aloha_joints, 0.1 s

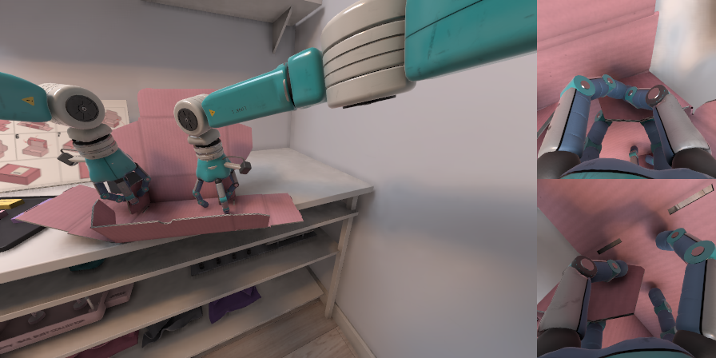R joints 83 11 -82 42 -103 77 140, 593 -72 825, 14 -14 -98, 2 99 -14, 40, tips 0 -8 119, 44 0 123, 0 45 124, -12 0 122. L joints 80 28 -80 53 -96 62 63, 641 135 846, 26 -12 -96, 91 36 20, 3, tips 0 0 120, 9 0 117, 0 -16 119, -14 0 118. Torso joints 429. Base. Head -21 23. Camera 163 -34 1057, 86 -33 -39, -36 -93 0
[1.390, 0.485, -1.394, 0.928, -1.683, 1.083, 1.093, 0.02, 0.000, 0.000, 0.120, 0.009, 0.000, 0.117, 0.000, -0.016, 0.119, -0.014, 0.000, 0.118, 1.442, 0.191, -1.429, 0.740, -1.795, 1.349, 2.448, 0.31, 0.000, -0.008, 0.119, 0.044, 0.000, 0.123, 0.000, 0.045, 0.124, -0.012, 0.000, 0.122, 0.429, 0.000, 0.000, 0.000, -0.371, 0.404]

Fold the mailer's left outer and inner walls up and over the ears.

[1.390, 0.482, -1.395, 0.924, -1.682, 1.084, 1.091, 0.00, 0.000, -0.016, 0.109, -0.003, 0.000, 0.109, 0.000, -0.002, 0.110, -0.001, 0.000, 0.110, 1.442, 0.190, -1.428, 0.737, -1.794, 1.349, 2.446, 0.31, 0.000, -0.007, 0.119, 0.045, 0.000, 0.123, 0.000, 0.045, 0.124, -0.005, 0.000, 0.122, 0.429, 0.000, 0.000, 0.000, -0.371, 0.404]
